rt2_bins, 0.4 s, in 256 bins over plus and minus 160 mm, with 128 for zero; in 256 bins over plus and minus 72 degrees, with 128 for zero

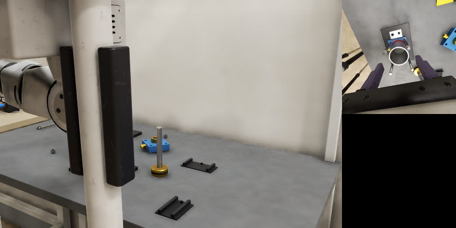R 519 232 178, 1 0 -100, 100 1 1, 76. Base. Camera -204 -461 430, 82 52 -25, 53 -85 0

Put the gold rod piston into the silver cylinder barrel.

0 147 88 146 128 128 128 139 128 128 128
